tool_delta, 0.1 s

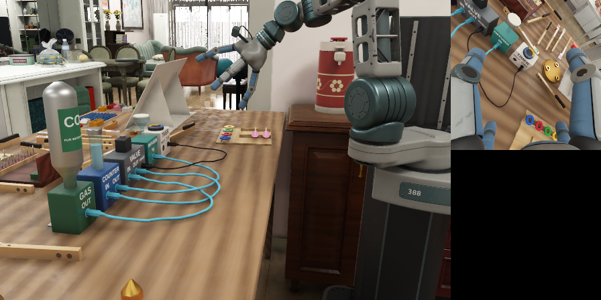R -9 143 1168, -71 69 13, 18 0 98, 160, tips 0 -93 158, 93 0 158, 0 93 158, -93 0 158. Base. Camera 380, 0 29 96, 100 0 0

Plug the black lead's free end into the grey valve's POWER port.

done
